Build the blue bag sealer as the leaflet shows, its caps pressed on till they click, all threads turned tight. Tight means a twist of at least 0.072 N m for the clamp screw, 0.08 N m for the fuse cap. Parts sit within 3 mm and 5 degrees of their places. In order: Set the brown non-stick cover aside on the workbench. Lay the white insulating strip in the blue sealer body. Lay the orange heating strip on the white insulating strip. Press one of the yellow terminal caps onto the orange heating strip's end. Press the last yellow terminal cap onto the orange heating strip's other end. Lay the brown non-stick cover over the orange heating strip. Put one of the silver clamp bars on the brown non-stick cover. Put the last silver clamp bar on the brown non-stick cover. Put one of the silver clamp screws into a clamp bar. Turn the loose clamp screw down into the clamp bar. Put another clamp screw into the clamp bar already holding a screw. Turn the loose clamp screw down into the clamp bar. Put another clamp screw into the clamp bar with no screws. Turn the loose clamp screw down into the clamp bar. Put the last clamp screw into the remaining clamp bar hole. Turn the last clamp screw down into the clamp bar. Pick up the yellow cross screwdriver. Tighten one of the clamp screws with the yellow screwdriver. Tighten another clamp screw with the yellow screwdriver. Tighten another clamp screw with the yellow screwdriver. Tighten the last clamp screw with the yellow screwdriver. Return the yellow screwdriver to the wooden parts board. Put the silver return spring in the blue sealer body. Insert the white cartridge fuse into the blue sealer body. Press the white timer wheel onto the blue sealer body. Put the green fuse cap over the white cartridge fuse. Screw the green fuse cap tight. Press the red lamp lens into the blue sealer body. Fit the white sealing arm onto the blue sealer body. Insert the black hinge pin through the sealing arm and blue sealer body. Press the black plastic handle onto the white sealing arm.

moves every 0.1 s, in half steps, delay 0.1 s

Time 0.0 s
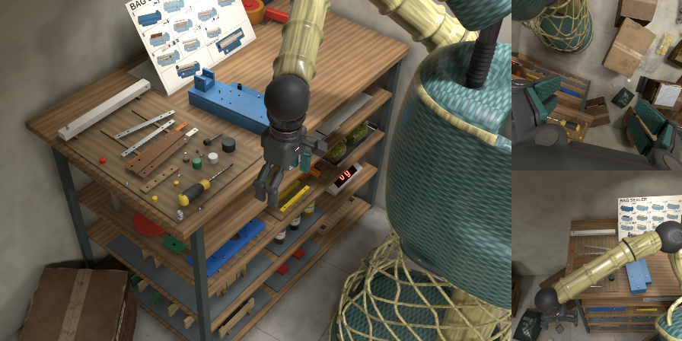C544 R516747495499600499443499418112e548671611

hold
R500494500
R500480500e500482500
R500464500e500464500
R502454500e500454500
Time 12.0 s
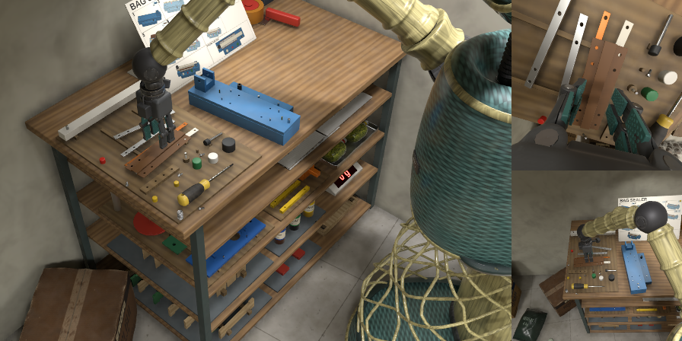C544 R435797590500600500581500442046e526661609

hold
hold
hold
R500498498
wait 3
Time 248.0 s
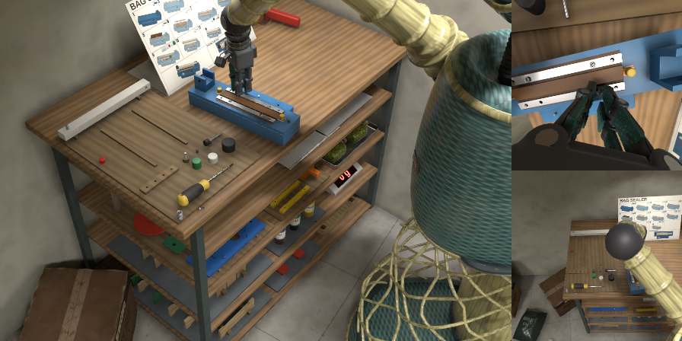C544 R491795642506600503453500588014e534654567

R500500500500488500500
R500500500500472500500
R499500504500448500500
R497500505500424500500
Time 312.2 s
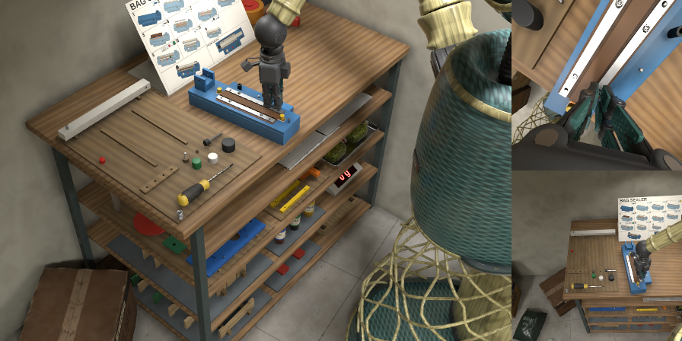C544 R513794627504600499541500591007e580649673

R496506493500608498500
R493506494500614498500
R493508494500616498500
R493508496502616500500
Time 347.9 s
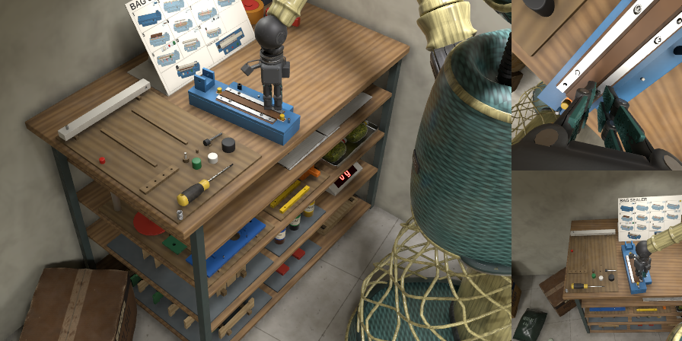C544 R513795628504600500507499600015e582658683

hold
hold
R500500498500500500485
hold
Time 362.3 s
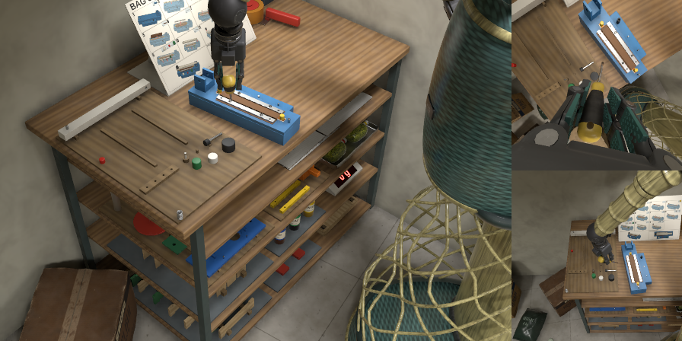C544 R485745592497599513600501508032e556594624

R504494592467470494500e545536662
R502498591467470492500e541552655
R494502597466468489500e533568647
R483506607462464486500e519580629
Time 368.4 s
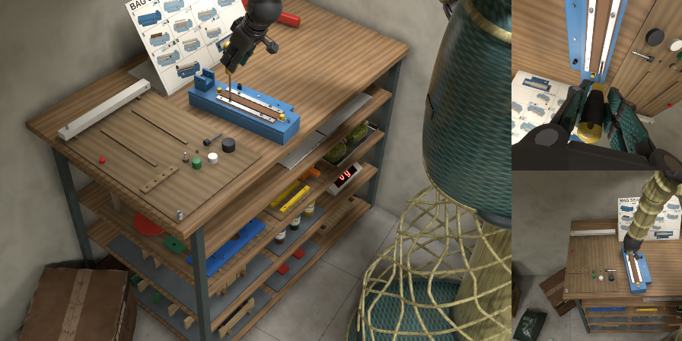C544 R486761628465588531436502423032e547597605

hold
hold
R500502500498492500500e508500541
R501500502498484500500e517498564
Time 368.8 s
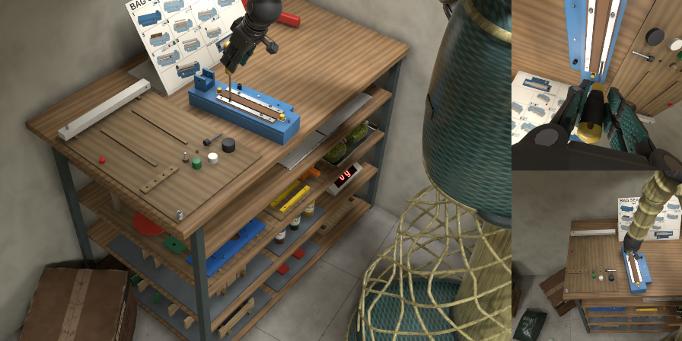C544 R486761628465588531438502422032e548597607

R501490504496486501500
R501480502496490501500
R500480498500486500500
R502488499502474500500
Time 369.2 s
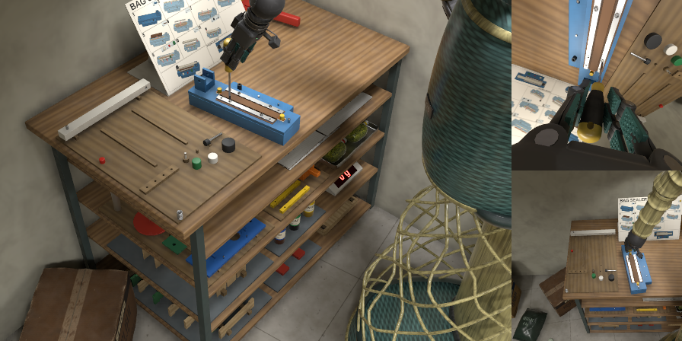C544 R486759629462589525445500417032e551595613

R504496507502454500500
R506500516500438500500
R506500518498426500500
R503498513498418501500
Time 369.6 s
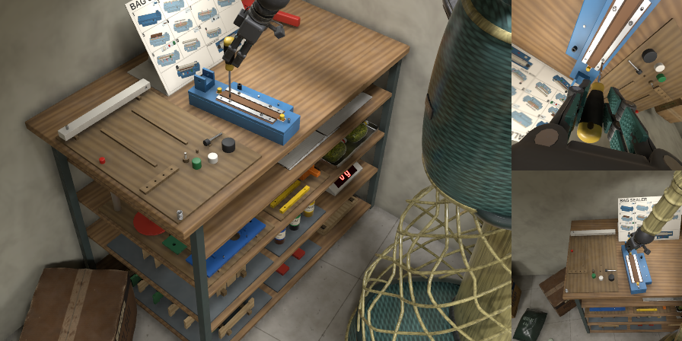C544 R487758631456589511479501402032e558595631

R499498512500416502500
R498500514500416500500
R496500516500416500500
R493498513500416502500
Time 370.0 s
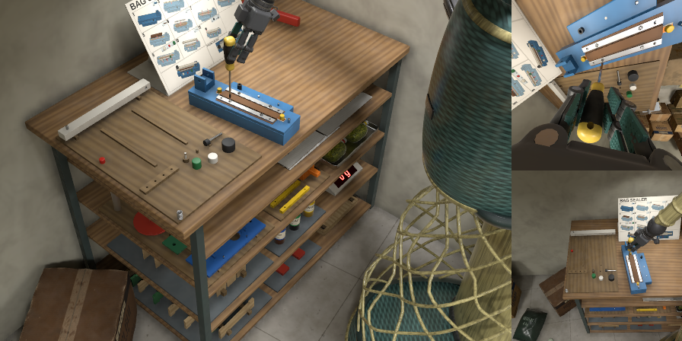C544 R487757634458589482540501408032e570601658

R491498510500418502500e521548573
R489498510500418500500e504550559
R486498507500416500500e493554552
R486500507500416500500
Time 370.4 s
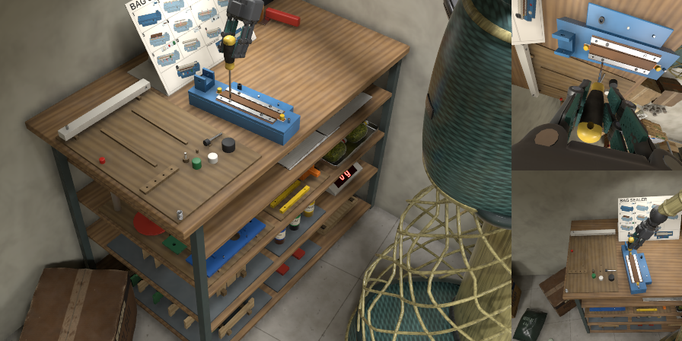C544 R484757638479589459590501456032e574614677

R484500504500418502500
R485500500500418502500
R486498497500416500500e451546506
R485498494500418500500e443538490
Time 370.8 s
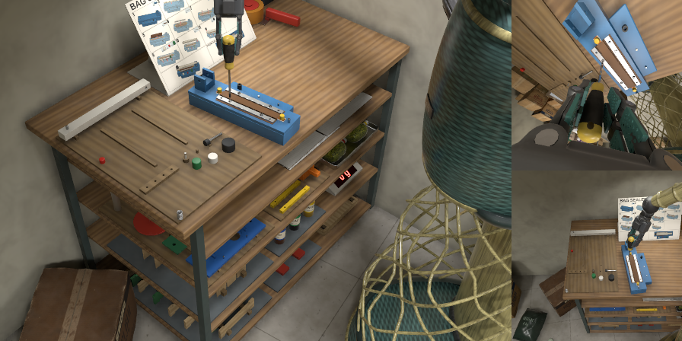C544 R482757639503589455600501509032e569624682

R485500492500428500500
R489502493500438500500
R495500495500456500500
R497500495500474500500
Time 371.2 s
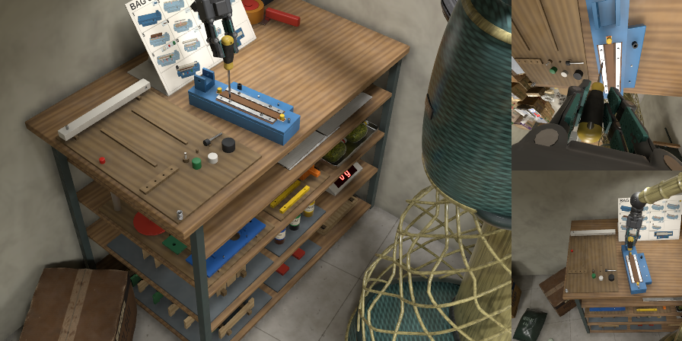C544 R479758638526589462582500557032e558631679

R499498496500488502500
hold
hold
hold
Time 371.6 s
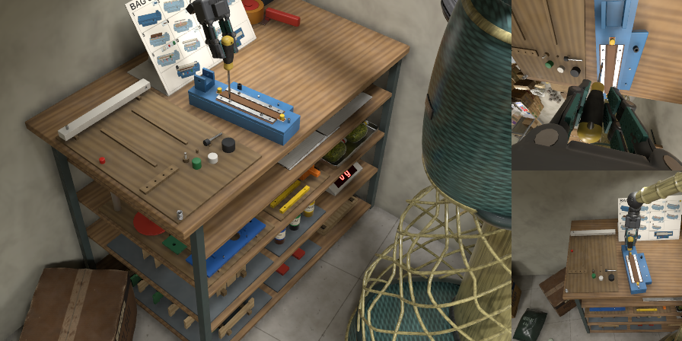C544 R479758637528589464577501564032e556632678

R500502498
R500506498502500500500
R502506499
R502506499
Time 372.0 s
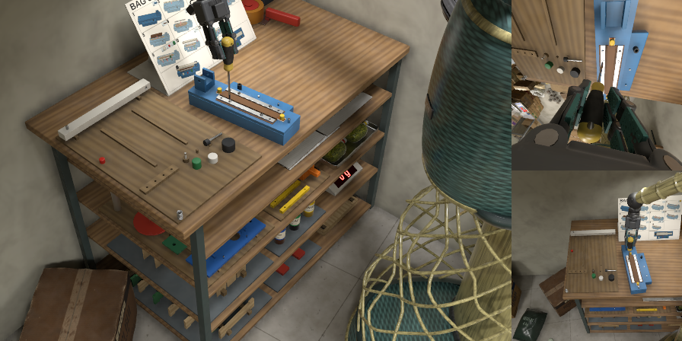C544 R479759637528589465577501564032e555632678

R500508498
R500512500
R500510500
R500508500502502500500
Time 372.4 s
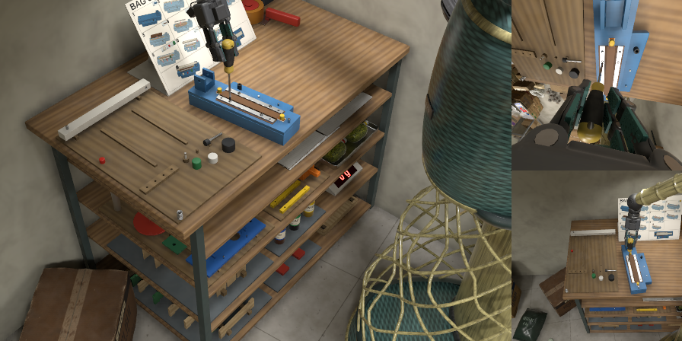C544 R479760637529589465577501564032e554633678

hold
hold
R502508500502508500500
R504508501502520500500
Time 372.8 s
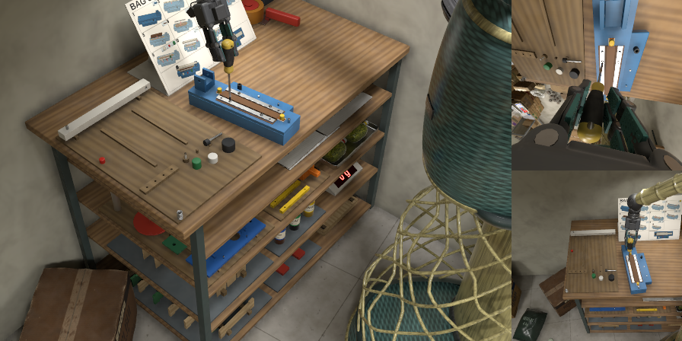C544 R479760637528589464578500563032e554633678

R509508504501540502500
R511508505502560500500
R514508503502574500500
R514508502502582499500
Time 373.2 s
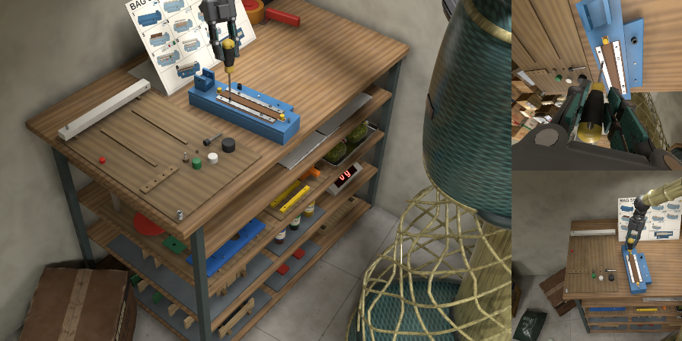C544 R481760638514589457595501533032e561631682

R515508500503586497500
R515508498501586496500e529444474
R515508498501580496500e517446465
R513508497501570496500
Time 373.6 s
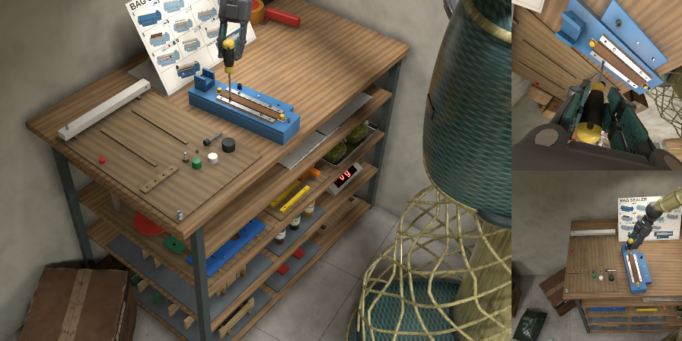C544 R484760638485589457596502471032e571622681

R509508498501550496500
R505508497501530496500
R502506499501514496500
hold
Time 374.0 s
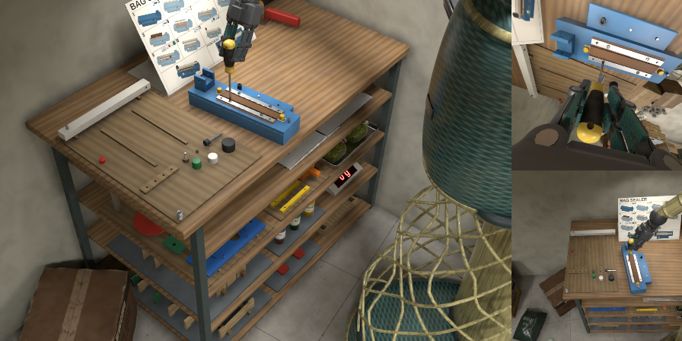C544 R485761637472589463581502442031e573614677

hold
R502506499501508496500
R505506497501516496500
R506506493503530497500
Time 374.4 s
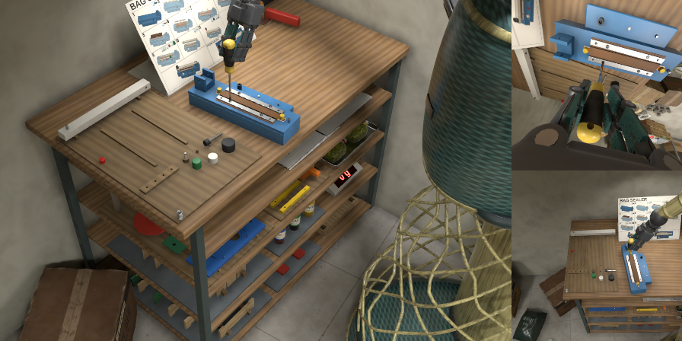C544 R485761637470588464579501439031e573614676

R506506491501546496500
R507506489501562496500
R507506489499570496500
R507506489499566496500
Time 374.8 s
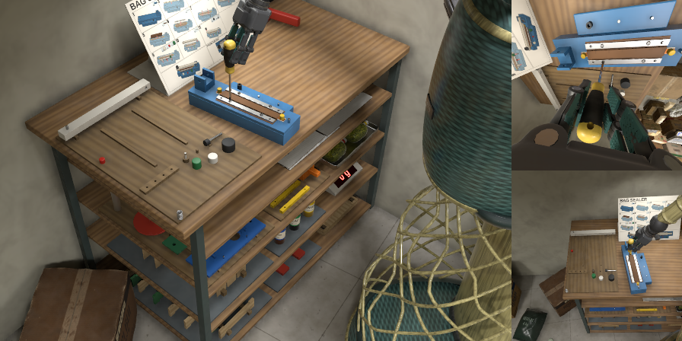C544 R486761635459589477553502415031e572608669

R504506491499556496500
R504506493497542495500
R503506497497528497500
R502506499497516497500
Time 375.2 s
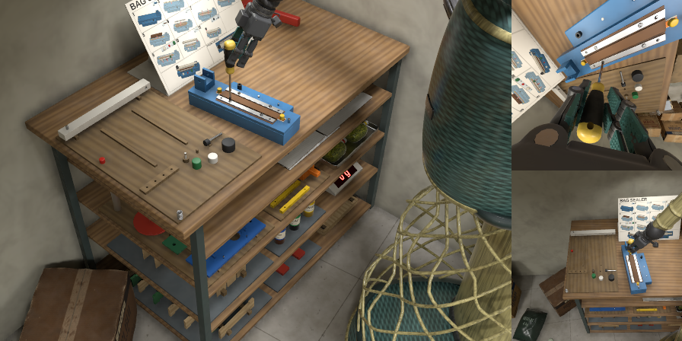C544 R487761634454589492521502402031e566603657

hold
hold
R500504500499496498500
R500500500499488498500
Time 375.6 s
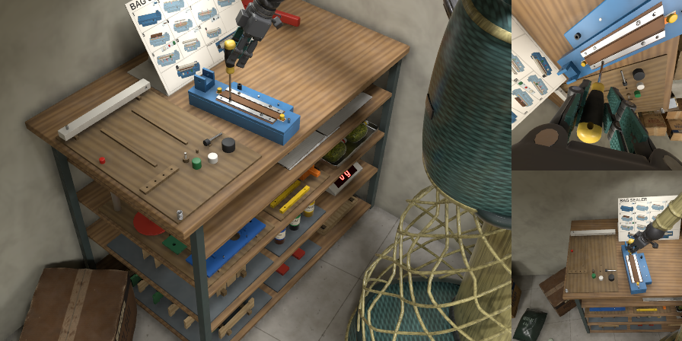C544 R487761634454589492519501402031e566602656

R500490500499488498500
R502478500500490498500
R504478499500482500500
R508488500500468500500
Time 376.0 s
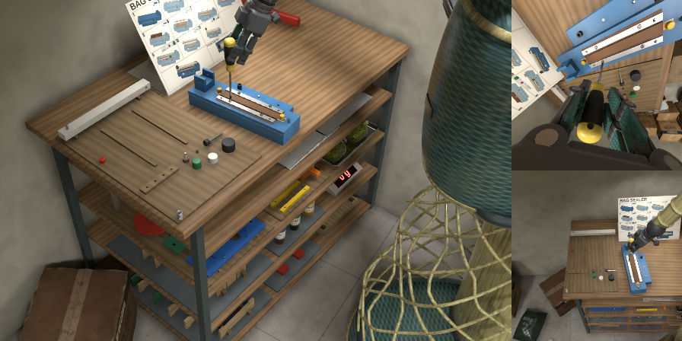C544 R487758634456589488528501404031e568601656

R513498505500450500500
R514500510500432500500
R515500508500420500500e535540575
R516500504500414500500e524546568
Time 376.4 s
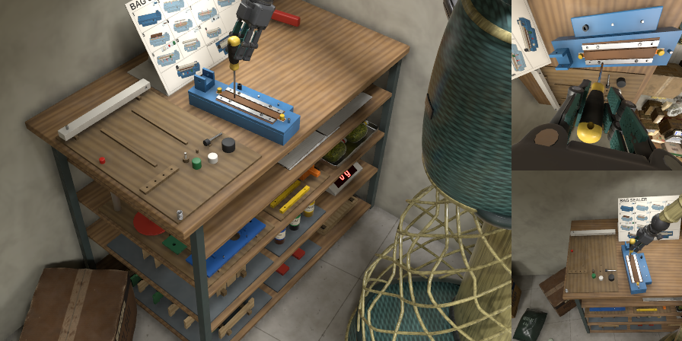C544 R490757636467589469570501429031e576607671

R515498500500412500500e514548559
R513500499500412500500e502550550
R511500499500412500500e488548540
R511500497500412500500e476546529
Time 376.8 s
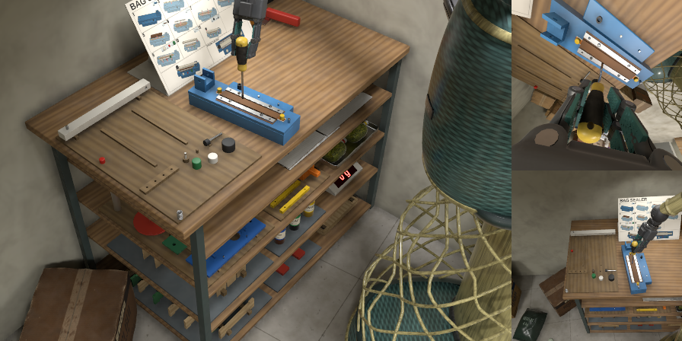C544 R493757636493590456599501487031e577617681

R510498492500412500500e467540516
R509498488500412500500e460536504
R510498484500412500500e454528493
R513500483500412500500e451520483
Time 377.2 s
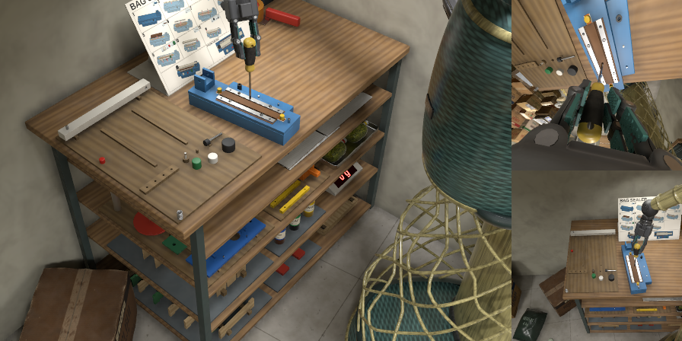C544 R495757635519590460590500543031e571623683

R515500481498412500500e451512475
R518500480500412500500
R520498478500412500500
R520498476500412500500
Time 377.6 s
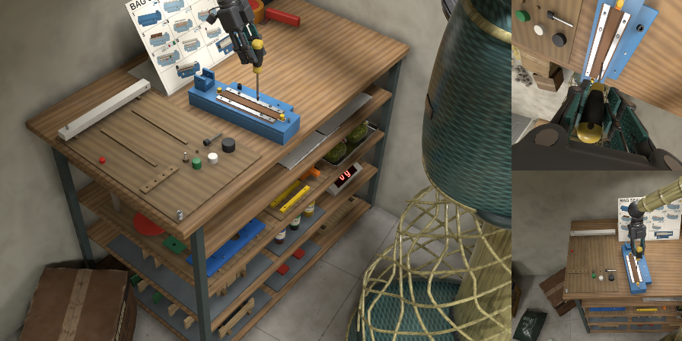C544 R498758632540590480545500590031e561626678

R522498477500414500500
R524500477500414500500
R526500480500422500500
R523500481500434500500
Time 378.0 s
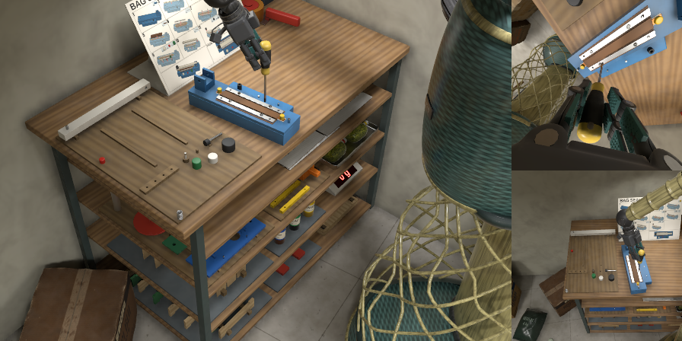C544 R503758627544589508481500598031e554624670

R518500488500452500500
R512500493500470500500
hold
hold
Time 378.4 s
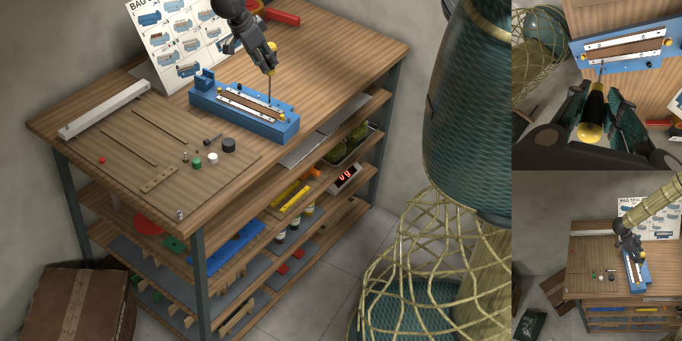C544 R507758625539589522451500587031e552621666

R500500498500500500500
hold
hold
R500500498
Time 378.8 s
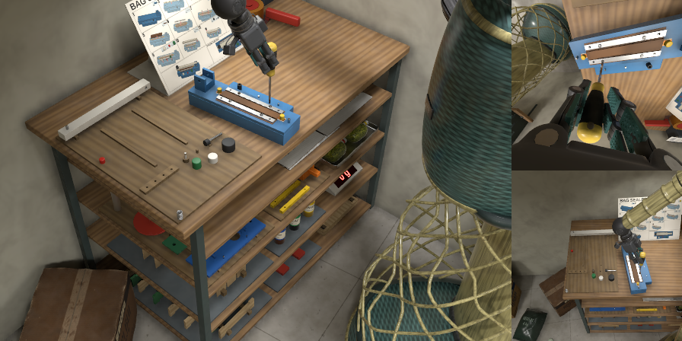C544 R507758625539589522451500587031e552621665

R500504498500500498500
R500506498
R500506498
R500508500
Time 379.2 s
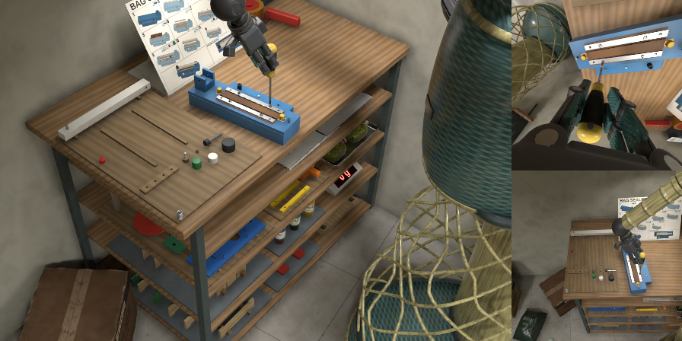C544 R506759625540589522451500587031e551622665

R500510500
R500510498
R500508498
hold
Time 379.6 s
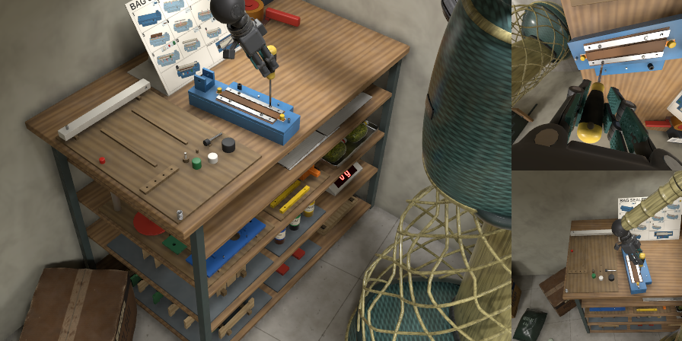C544 R507760625540589523451500587031e549623664

hold
hold
R500506502498510501500
R499506504498522501500
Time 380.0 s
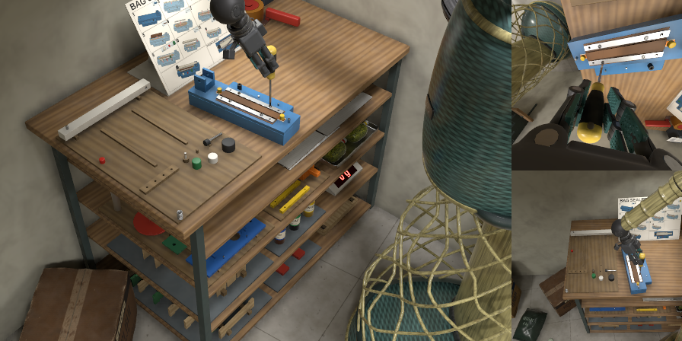C544 R506760625540589523452499588031e549623664

R498506508498540501500
R498506510498558501500
R499506512500574502500
R502506515500584502500
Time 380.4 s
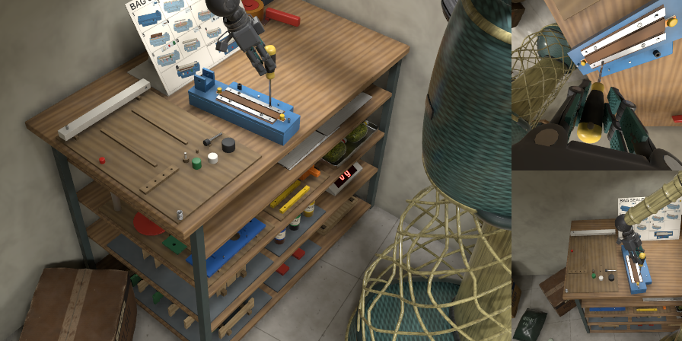C544 R506760626546589507484500599031e551624668

R505506514500586502500
R505504514500586502500
R507504512501588502500
R510504511502588500500
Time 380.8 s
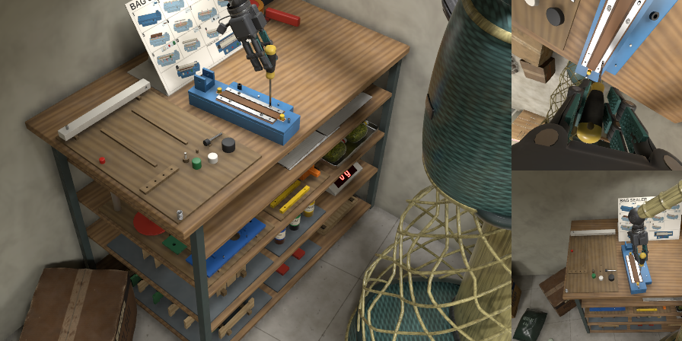C544 R507761630540589478546501589031e561626678

R510504511502586500500
R512504509502586500500
R513504507502588499500
R516504504502586499500
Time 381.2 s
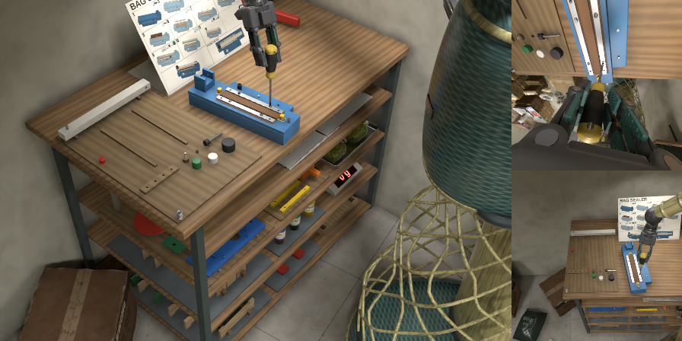C544 R510761632515589457593502536031e579623687

R514504502502580499500
R512504501500568498500
R508504502501550496500
R504504501501532496500
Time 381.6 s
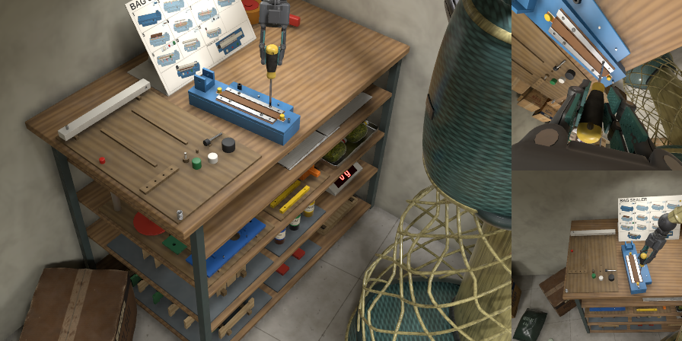C544 R512761633494589455600503491031e587618687

R502504500501516496500
hold
hold
R500502498502492499500
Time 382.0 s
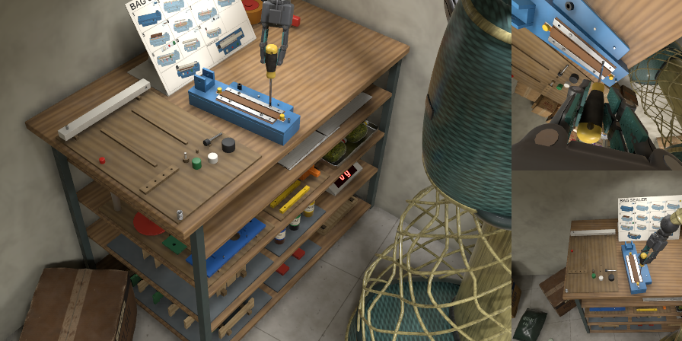C544 R512761633490589455598502482031e589616686

R498498500502484499500
R498488500502486499500
R499478498502490499500
R497478495500482500500
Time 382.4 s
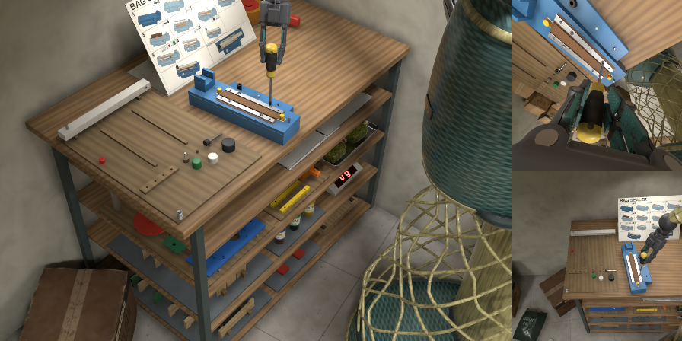C544 R512759633494589455599501490031e588616686

R491488494500468500500
R484498492500448500500e462524505
R477502486500432500500e444532502
R476500480500420500500e433536495
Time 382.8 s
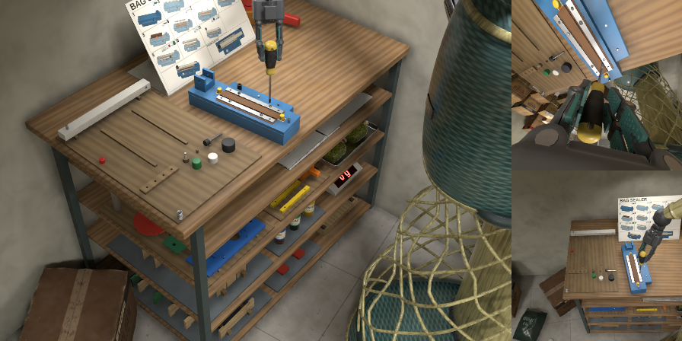C544 R509757631511590457596501527031e581619686

R477498476500414500500e425532485
R480498474500412500500e421526472
R480500472500412500500e421518461
R481500470498412500500e425512454
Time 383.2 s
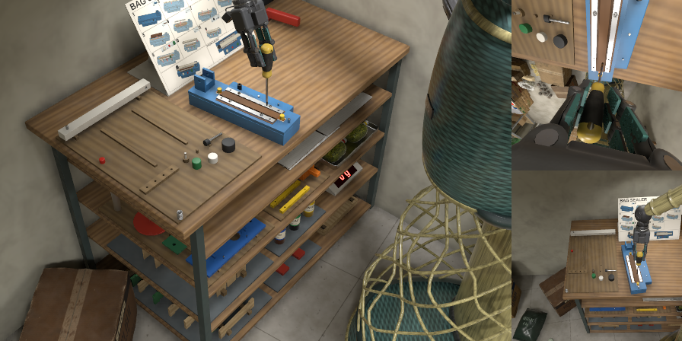C544 R504757626536589473560500580031e565625680

R483498469498412500500e428504449
R487498470500412502500
R491498469500414502500
R493500471500422500500
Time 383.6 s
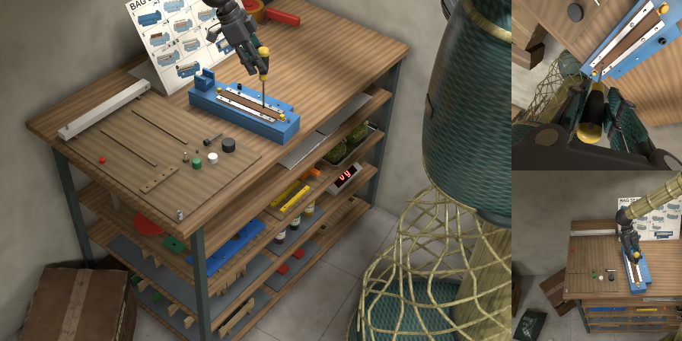C544 R501757620545589497506500600031e553625671

R496502476500434500500
R496502483500452500500
R501500490500470500500
hold
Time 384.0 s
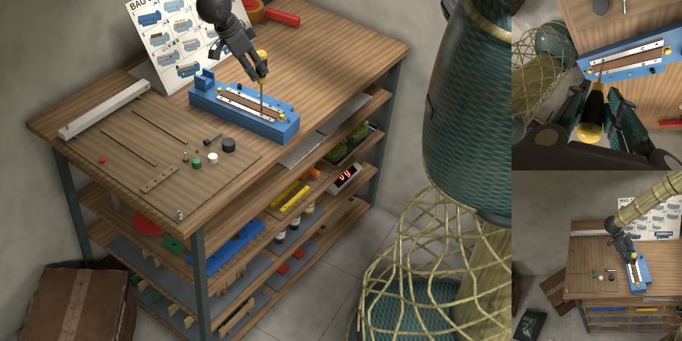C544 R500758616542589517463500593031e546624662

R500500498
R500500498500500500500
hold
hold
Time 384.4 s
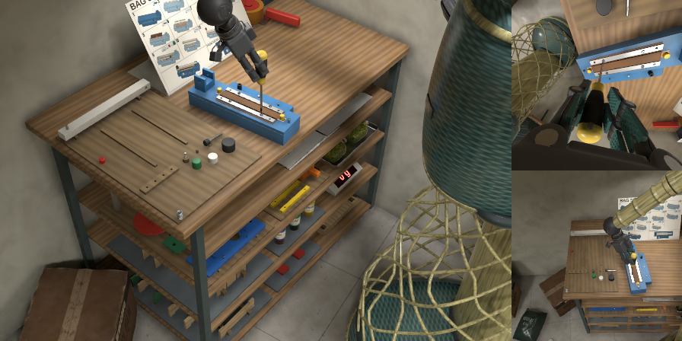C544 R500758615542589518460500591031e545624660

R500502500
R498504500
R498506500
R498506500
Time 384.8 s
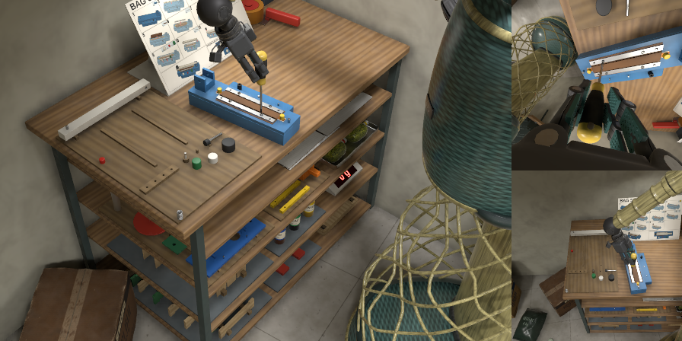C544 R500759615542589518460500592031e544624660

R500510500
R500512500
R500510498
R500510498
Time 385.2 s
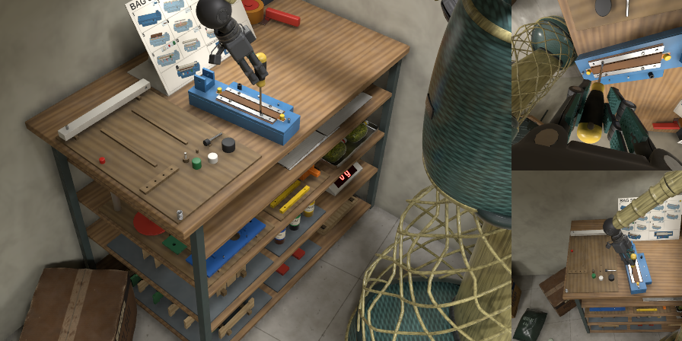C544 R500760615542589519460500592031e543625660

R502510500
hold
hold
R501510502498510501500
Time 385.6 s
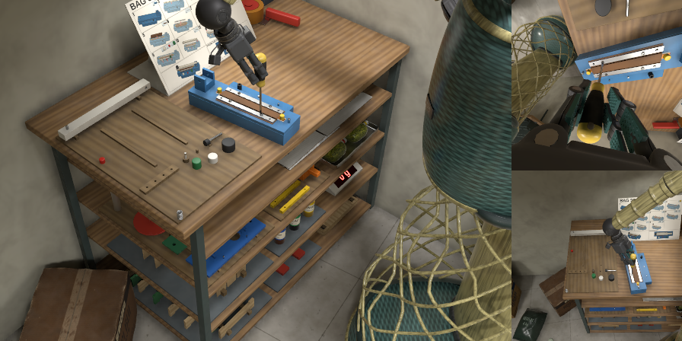C544 R500760615542589519460500591031e543625659

R501510504500522502500
R500510508500540502500
R499510510498558501500
R500510515500572502500
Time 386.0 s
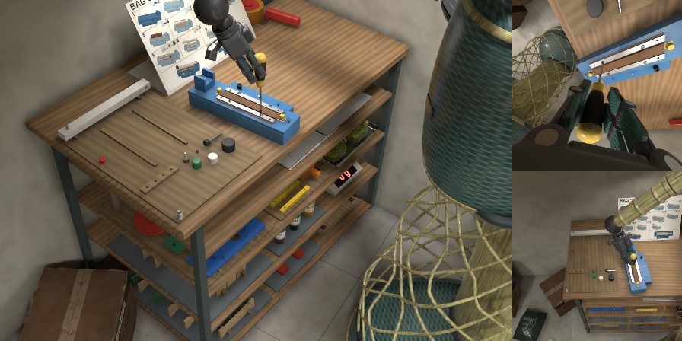C544 R499760616545589509480500598031e544626662

R502510515500582502500
R506510516501586502500
R509510515502586500500
R509510513504586501500
